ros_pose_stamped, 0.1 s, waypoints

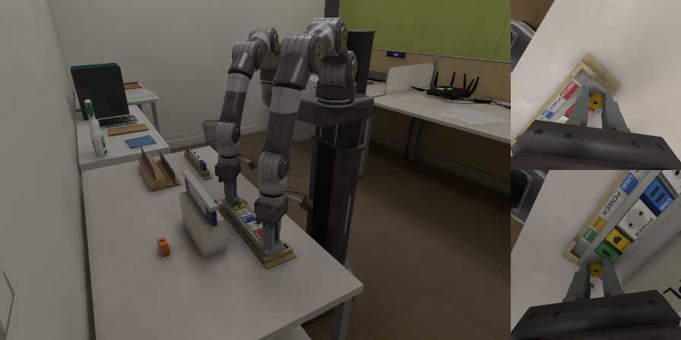R 427 136 60, 1 1 -100, 65 76 1, 23. L 425 398 59, 1 0 -100, 84 54 1, 25. Base. Camera 775 972 606, -42 -79 -45, -88 47 -2
right_pose: {position: {x: 0.4269, y: 0.1356, z: 0.0597}, orientation: {x: 0.349, y: 0.937, z: 0.004, w: 0.003}}
right_gripper: {position: 0.0233}
left_pose: {position: {x: 0.4248, y: 0.3984, z: 0.0594}, orientation: {x: 0.477, y: 0.879, z: 0.002, w: 0.005}}
left_gripper: {position: 0.0249}
base: {forward: 0.0000, left: 0.0000, turn_left: 0.000}

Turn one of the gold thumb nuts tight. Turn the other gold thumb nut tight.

right_pose: {position: {x: 0.4283, y: 0.1357, z: 0.0597}, orientation: {x: 0.654, y: 0.756, z: 0.005, w: -0.001}}
right_gripper: {position: 0.0002}
left_pose: {position: {x: 0.4263, y: 0.3976, z: 0.0591}, orientation: {x: 0.655, y: 0.756, z: 0.002, w: -0.001}}
left_gripper: {position: 0.0002}
base: {forward: 0.0003, left: 0.0000, turn_left: -0.001}
